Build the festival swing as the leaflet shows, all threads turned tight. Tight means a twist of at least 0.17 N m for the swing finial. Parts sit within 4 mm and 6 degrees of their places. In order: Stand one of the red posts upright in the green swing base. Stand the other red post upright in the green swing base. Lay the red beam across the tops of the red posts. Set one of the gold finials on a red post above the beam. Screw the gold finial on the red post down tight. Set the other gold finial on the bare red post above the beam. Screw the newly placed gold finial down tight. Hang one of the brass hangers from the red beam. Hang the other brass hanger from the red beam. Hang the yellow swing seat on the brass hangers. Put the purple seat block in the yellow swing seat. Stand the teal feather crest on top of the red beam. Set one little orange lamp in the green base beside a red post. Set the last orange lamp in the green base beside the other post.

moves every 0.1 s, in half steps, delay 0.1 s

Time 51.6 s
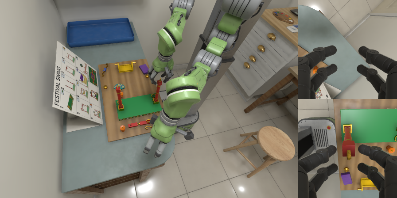C556 R523644380498600505404499472035t518475646i518526646m482526647r482474646e547589451 L515634292481594471461466414036t518526647i518474646m482474646r482526646e566604369

hold
hold
R500476504t500502500i500497500m500496499r500503500e500498496 L522498501498500498500e500498498
R500452504500498502500t500504500i500496500m500495499r500504500 L548498497498500496500
R500438494498484504500i500496500m500495500r500504500 L574498493498500496500
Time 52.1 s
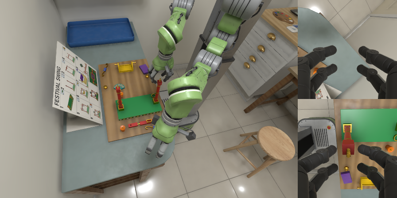C556 R523641380498600505404499472033t518476646i518525646m482524646r482475646e547589451 L518634291482594471461466415036t518526647i518474646m482474646r482526646e567604370

R499436482498470506500i500496499m500497499r500503499 L590498492498498494500
R496448466499452510500t500509498i500486496m500486496r500514496 L598498490497498492500
R493466454499438514500t500501500i500498500m500498500r500502500 L601498488497498492500
R491480448501432518500t500507498i500491497m500490497r500510497 L599498488497498492500
R491492446503432518500t500497501i500506502m500506502r500494502 L600498490497498492500
